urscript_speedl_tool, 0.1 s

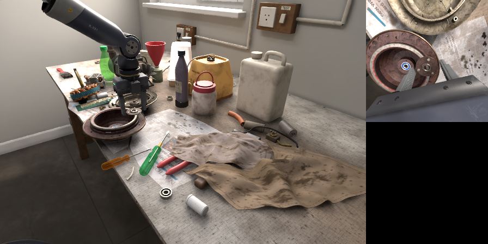R -178 379 765, 0 100 1, 84 0 54, 66. Base. Camera 461, 0 49 87, 100 0 0

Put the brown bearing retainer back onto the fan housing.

speedl(in_tool([0.001, 0.000, 0.000, 0.01, -0.05, 0.00]), a=5)
rq_move(109)
set_base([0.000, 0.000, 0.00])
